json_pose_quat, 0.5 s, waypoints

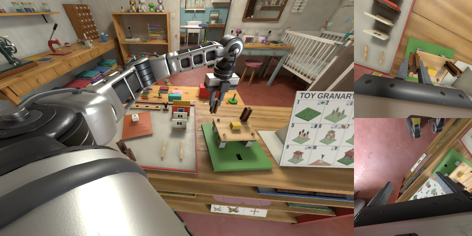R 343 -212 385, 0 0 -100, 0 100 0, 110. L 512 222 183, 0 0 -100, 75 -67 0, 23. Base. Head 43 43. Camera 101 57 479, 53 50 -68, 69 -73 0
{"right": {"position": [0.343, -0.212, 0.385], "rotation": [0.000, 0.000, -1.000, 0.000], "gripper": 0.110}, "left": {"position": [0.512, 0.222, 0.183], "rotation": [0.001, -0.913, -0.408, 0.000], "gripper": 0.023}, "base": [0.000, 0.000, 0.000], "head": [0.756, 0.750]}

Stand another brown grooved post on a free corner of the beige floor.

{"left": {"position": [0.527, 0.190, 0.171], "rotation": [-0.002, -0.922, -0.387, -0.001], "gripper": 0.000}, "head": [0.755, 0.750]}
